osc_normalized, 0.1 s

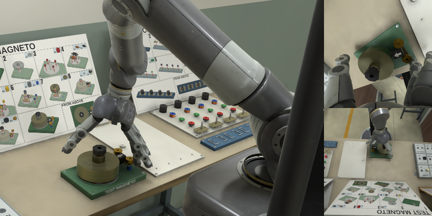R 558 27 63, 11 13 -99, -60 -78 -17, 152, tips 0 -93 176, 30 125 157, 0 100 174, -30 124 157. Camera -412 871 778, 62 -68 -40, -70 -71 11

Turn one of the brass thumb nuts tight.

[0.017, 0.020, 0.000, 0.000, 0.000, 0.000, -1.00, 0.000, 0.000, 0.000, 0.000, 0.000, 0.000, 0.000, -0.013, 0.002, 0.000, 0.000, 0.000]
